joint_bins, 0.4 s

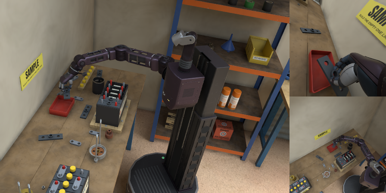R joints 81 54 -86 65 89 -48 -3, 624 -340 889, -1 0 -100, 97 24 -1, 17, tips 13 24 105, 21 54 106, 5 53 105, -8 36 47, -18 35 43. Torso joints 611. Base. Camera 838 1175 2011, -36 -72 -59, -93 35 13

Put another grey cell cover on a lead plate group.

128 128 128 128 128 128 128 8 128 128 128 128 128 128 128 128 128 128 128 128 128 128 128 128 99 79 128
